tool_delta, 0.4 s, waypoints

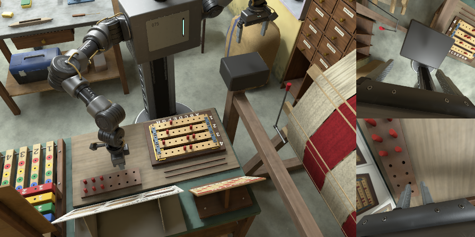R -256 1048 608, 0 100 0, -23 0 97, 25. L 294 734 1038, 0 100 0, -92 0 -40, 110. Base. Camera 1129, -1 78 63, 100 2 0

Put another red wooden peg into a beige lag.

R594479510500501499500 L500499500 B500500500
